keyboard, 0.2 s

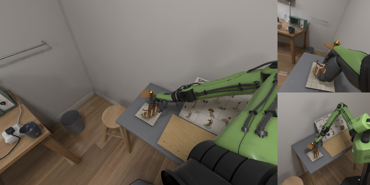R 106 554 407, -30 95 -12, -69 -13 71, 26, tips 15 18 124, 15 76 125, 6 43 74, -10 40 66. Base. Head -29 46. Camera 710, 0 72 70, 100 0 0

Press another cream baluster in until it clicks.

> a1 s1 i1 q2 x1
